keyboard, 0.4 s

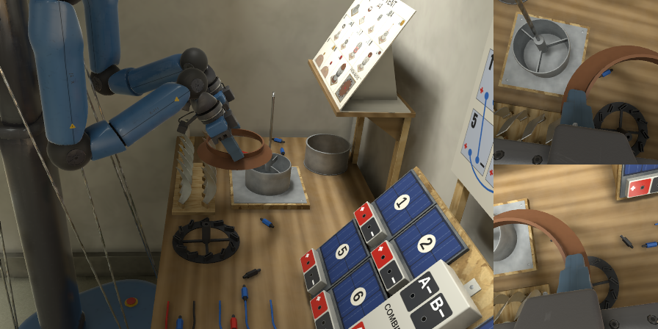R 0 616 1150, 51 86 2, 6 -1 -100, 0. L -11 617 1326, 51 86 5, 8 1 -100, 0. Base. Camera 893, 2 49 87, 100 -4 0

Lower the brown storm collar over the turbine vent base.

B -8 17 0.0
